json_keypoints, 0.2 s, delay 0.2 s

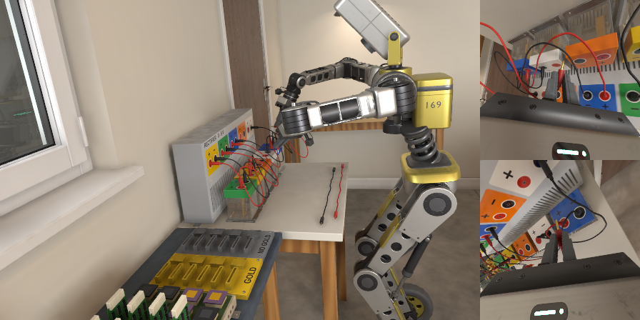R 511 -237 222, 45 19 -88, -31 -89 -35, 10. L 476 -48 179, 66 -36 -67, 58 80 15, 11. Base. Camera 144 1418 579, 31 -91 -29, -95 -29 -11
{"right": {"points": [457.6, -259.2, 327.3, 515.7, -223.3, 227.5, 506.5, -250.1, 217.0]}, "left": {"points": [397.1, -5.0, 258.6, 484.7, -35.6, 181.1, 466.9, -60.0, 176.5]}, "base": [0.0, 0.0, 0.000]}

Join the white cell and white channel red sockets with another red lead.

{"right": {"points": [519.3, -267.6, 319.9, 571.6, -216.8, 223.9, 570.2, -235.4, 215.6]}, "left": {"points": [423.3, -40.9, 229.2, 522.4, -78.1, 171.8, 513.2, -95.9, 171.0]}}
